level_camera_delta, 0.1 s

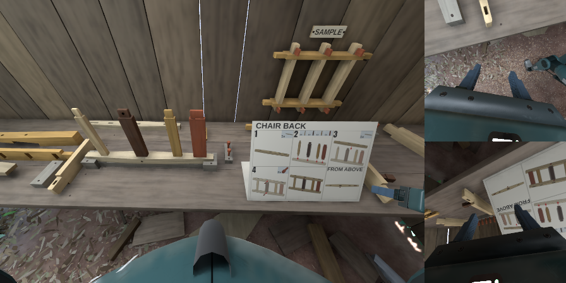R 501 397 217, 17 74 65, -97 0 25, 80. L -619 437 182, 11 97 22, 89 1 -47, 62. Base. Head 0 43. Camera 576, 0 68 73, 100 0 0

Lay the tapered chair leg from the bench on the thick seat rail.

R500500500 L500500500 B492521470
